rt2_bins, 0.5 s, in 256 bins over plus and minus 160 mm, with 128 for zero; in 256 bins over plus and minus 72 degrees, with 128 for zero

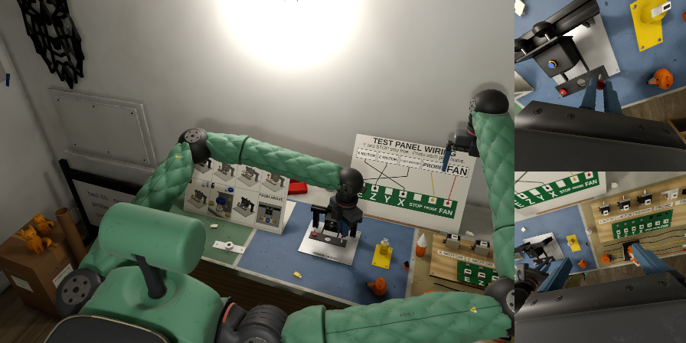R 638 -717 364, 0 0 -100, -12 -99 0, 110. L 561 -390 117, 0 0 -100, -70 -71 0, 14. Base. Camera -412 -417 1078, 76 25 -60, 27 -96 -5

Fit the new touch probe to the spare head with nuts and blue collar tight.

0 128 128 128 128 128 128 0 128 129 119 128 128 128 234 128 128 128
